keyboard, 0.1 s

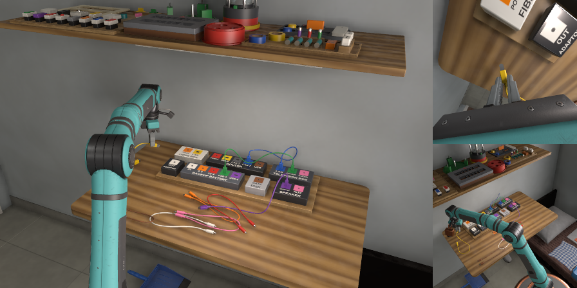R -277 770 1420, -4 100 -1, 34 1 -94, 11. Base. Camera 864, 0 48 88, 100 -1 0

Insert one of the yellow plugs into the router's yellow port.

> d11 w11 e8 j3 x2
